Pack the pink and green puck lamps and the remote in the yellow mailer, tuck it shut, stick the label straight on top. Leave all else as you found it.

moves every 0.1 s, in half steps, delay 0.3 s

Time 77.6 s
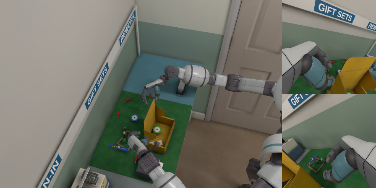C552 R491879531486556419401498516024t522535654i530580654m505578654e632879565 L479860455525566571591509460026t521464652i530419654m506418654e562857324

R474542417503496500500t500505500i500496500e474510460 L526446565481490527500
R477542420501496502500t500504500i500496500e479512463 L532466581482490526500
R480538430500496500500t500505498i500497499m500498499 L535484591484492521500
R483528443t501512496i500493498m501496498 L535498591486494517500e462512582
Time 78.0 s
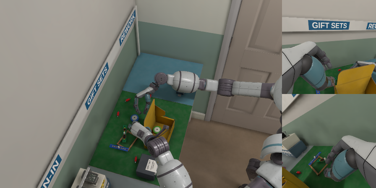C552 R477889518495557418400500506011t521542653i530575654m505571655e618877554 L480841462503580560591523465030t521467653i530417654m506416654e555851328

R488520458500498500500t500501500i500501500m501500500 L533500582489494515500e468508577
R493512477t500503500i500498500m500499500 L527502566492496512500
R498506488t501506498i500496498m500498499 L519502547493496511500
Rt500496501i500500501m500502501 L510502528
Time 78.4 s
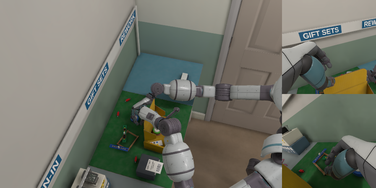C552 R473897503498557418400500503000t522549652i530570653m506569654e614879546 L487837480486585550588534467030t521467653i530417654m506416654e546853345

hold
Rm500503501
hold
hold
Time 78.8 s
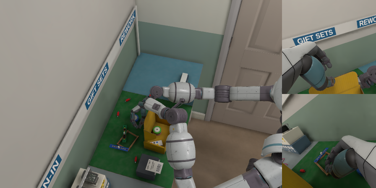C552 R472898500498557418400500502000t522552651i530568653m506568653e612879544 L491837491478586545587539468030t521467653i530417654m506416654e543854356

hold
R501500502
R501498502
R501498502
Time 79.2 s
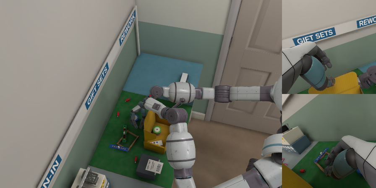C552 R472898500498557418400500502004t521546653i530570655m506570654e612879544 L491837491478586545587539468030t521467653i530417654m506416654e543854356

hold
hold
R503500500 L501502502
R515500496500498500500 L501514502498498501500t500497500i500503500m500503500
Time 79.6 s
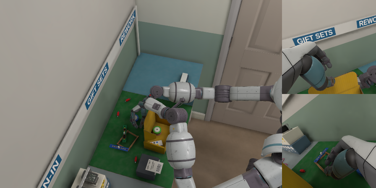C552 R472898500498557418400500502004t521546653i530570655m506570654e613879544 L491837491478586545587539468030t521467653i530417654m506416654e543854356

R525500492500496500500 L503526503500498503500t500495500i500502500m500501500
R526500491 L503530503501498502500t500499500i500501500
R523500493 L501530502501498502500t500497500i500502500m500503500
R520500493 L500530503t500496500i500504500m500504500
R518498493 L500530503t500496500i500504500m500504500
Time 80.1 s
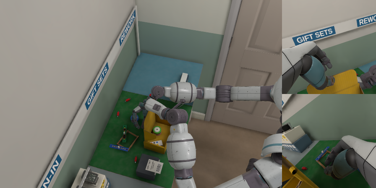C552 R475898499499557418400500501004t521546653i530570655m506571654e615880545 L491840491477586545586540469026t522465653i530419654m506418654e544856356

R512500495 L498526501t500497500i500504500m500505500e505506493
L499522498t500493498i500504499m500502499
L499514498t499500500i500501500m500501500
Lt500499500i500501500
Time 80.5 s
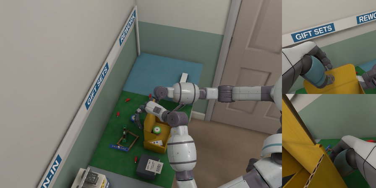C552 R480898497499557418400500501004t521546653i530570655m506571654e619883547 L491846492476586545586540470019t522461653i530422654m506421654e546860356

Lt501493498i500505498m500503499
Lt500500501i500501500m500502500
Lt500499501i500502501m500504501
Lt499500501m500503501
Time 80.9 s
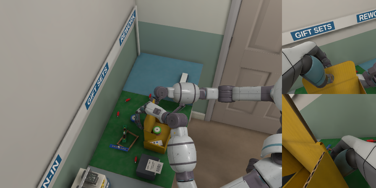C552 R480898497499557418400500501004t521546653i530570655m506571654e619884547 L491850491476586545586540470014t521458653i530425654m506423654e546861354

Lt500496500i500504500m500504500
Lt500496500i500505500m500505500
Lt500496500i500505500m500505500
Lt500501500i500499500m500505500
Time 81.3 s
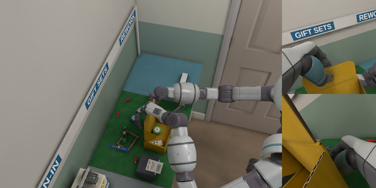C552 R480898497499557418400500501004t521546653i530570655m506571654e619884547 L491849491476586545586540470007t521455653i530427655m506428655e546861355

Lt500495498i500504498m500501499
Lt501486495i500510496m500503498
Lt502477491i499516494m501505496
Lt503477491i499516494m501506497
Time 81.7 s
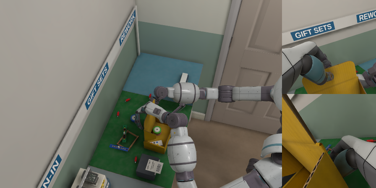C552 R480898497499557418400500501004t521546653i530570655m506571654e619884547 L491849491476586545586540470002t521454653i530430655m506433655e546861354

hold
hold
L506502498504500515500
L512504495509500529500
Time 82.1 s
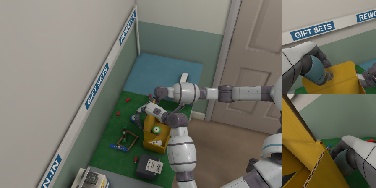C552 R480898497500557418400500501004t521546653i530570655m506571654e619884547 L491850491476586545587540470000t521451652i529432654m506433654e546861355

R502500499 L516506494511500535500
R503498497 L516504494511500535500
L516506494511500535500e539544475
R503502500 L519508494513498537500e542546478
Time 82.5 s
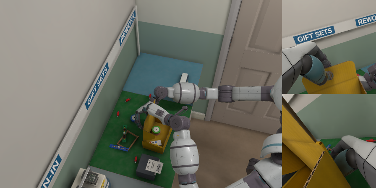C552 R480898497500557418400500501004t521546653i530570655m506571654e619884547 L492850491465580549580552472000t522451652i529432654m506433654e549864352

R503502500 L520510493513498537500e547554484
L522510495511498535500
R503500497 L523512493510498536500
L526514494510496536500
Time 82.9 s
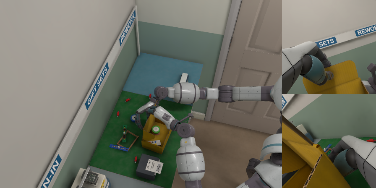C552 R481898497500557418400500500004t521546653i530570655m506571654e620884547 L495850490446564554565573478000t522451652i529431655m506433654e557873347

L528518492510494536500e569572504
R503500500 L529520491510494536500e575572508
L530524493509494532500e576570512
L530526493508492528500e573564514
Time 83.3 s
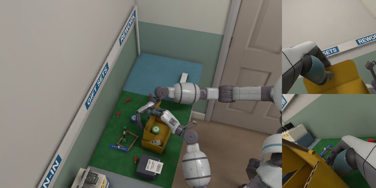C552 R481898497500557418400500500004t521546653i530570655m506571654e620884548 L500852488432546557545588484000t522451652i529430655m506433654e568886345

R502500499 L529526494505492522500
R502500499 L525528495503492516500
R502500499 L522530495501494510500t501480492i500517493m500507496
R502500499 L519530494498494504500
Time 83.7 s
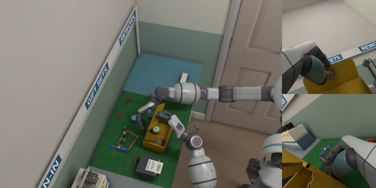C552 R481898497500557418400500500004t521546653i530570655m506571654e621884548 L506856486422527556527596491000t523450652i529430655m506433654e583899347

L517532496497494500500
R502502499t500498501 L516534497497492497500
L516536497496494495500
R502500499t500497501 L513536497496494495500e516508497
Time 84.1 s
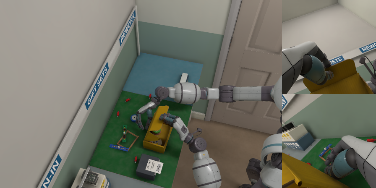C552 R482898497500557418400500500003t521547653i530570655m506571654e621885548 L511860485418522553522597493000t522450652i530432654m506432654e591905347

R502500499 L510536497496492493500i500513495e513508500
Rt500496501 L509536498494492490500t501484494i500510496m500506497
L509536498490492482500t500494498i500503499m500503499
L507536499491492477500t500499499i499499500m500501500
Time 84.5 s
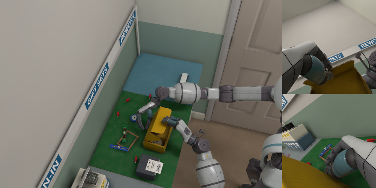C552 R482898497500557418400500500002t521547653i530570655m506571654e621885548 L515866484417525550524597492000t522451652i530433653m506432654e596907347

Rt501495501 L504536499491494474500i499498500
L500534500491498477500t501496499m500503499
Rt501494501 L497530500492498478500t501494498i500500499
Rt502493501 L496524501493498480500t502495498i500499500m500506498
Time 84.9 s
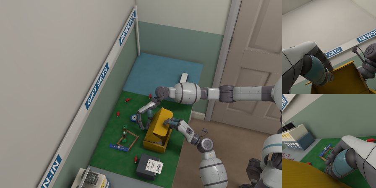C552 R482898497500557418400500500002t520548653i530570655m506571654e621885548 L518872483417536543535593488008t521457654i530432654m506425656e598909348

L493512504495500478500t502497497i500494500m500503497
L490498503496502477500t502501497i500487500m501500497
Rt502492501 L487482503495504473500t502504498i500485501m501497498e447472506
Rt501493501 L487470503493504470500t502509499i500487501m501493499e434466512
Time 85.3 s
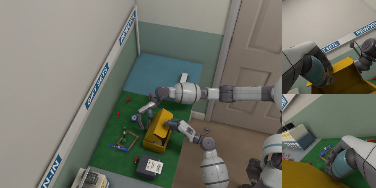C552 R482898497500557418400500500002t521548653i530570655m506571654e621885548 L519875482421547539544588484017t520462654i530429654m505420656e597909348

Rt501495501 L488458505493504467500t501513500i500490501m500489500e427462522
Rt501498501 L490452503492504465500t500510501m500488500e424460531
Rt500499501 L488446502492504465500t499505501m500491500e423456536
Rt500501500 L488442502493504467500e424456541
